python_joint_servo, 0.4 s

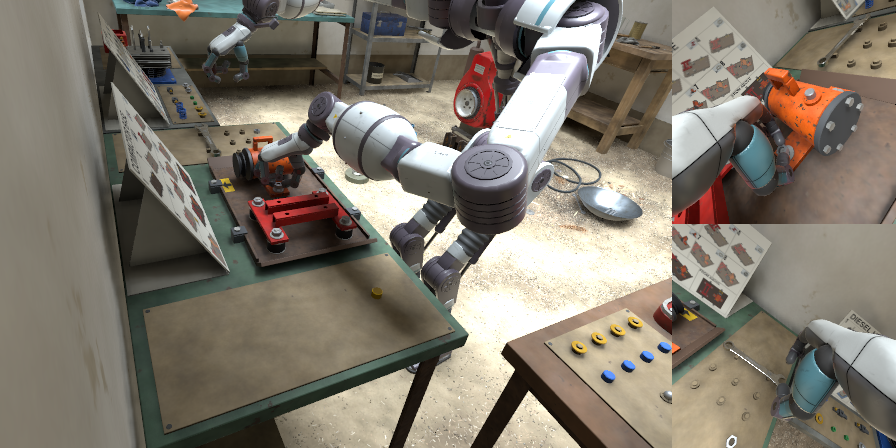R joints 95 86 -78 116 65 -51 34, 645 -461 176, 0 -1 -100, 100 9 0, 23, tips 24 28 134, 25 88 135, 8 54 93. L joints 90 33 -90 116 30 -70 68, 621 -60 26, 0 -1 -100, -92 39 0, 5, tips 24 -39 133, 27 -74 136, 9 -55 81. Torso joints 453. Base. Camera 979 856 608, -42 -70 -57, -89 44 12
right.servo_j([1.658, 1.495, -1.354, 2.033, 1.128, -0.886, 0.594])
right.gripper.move(0.023)
right.move_thumb(0.024, 0.028, 0.134)
right.move_index(0.025, 0.088, 0.135)
right.move_middle(0.008, 0.054, 0.093)
left.servo_j([1.565, 0.573, -1.573, 2.032, 0.520, -1.229, 1.190])
left.gripper.move(0.005)
left.move_thumb(0.024, -0.039, 0.133)
left.move_index(0.027, -0.074, 0.136)
left.move_middle(0.009, -0.055, 0.081)
torso.move(0.453)
base.move(0.000, 0.000, 0.000)

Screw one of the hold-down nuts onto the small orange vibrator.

right.gripper.move(0.024)
right.move_thumb(0.024, 0.027, 0.133)
right.move_index(0.025, 0.089, 0.135)
right.move_middle(0.008, 0.054, 0.092)
left.servo_j([1.565, 0.573, -1.573, 2.033, 0.519, -1.230, 1.190])
left.gripper.move(0.008)
left.move_thumb(0.024, -0.036, 0.133)
left.move_index(0.027, -0.076, 0.136)
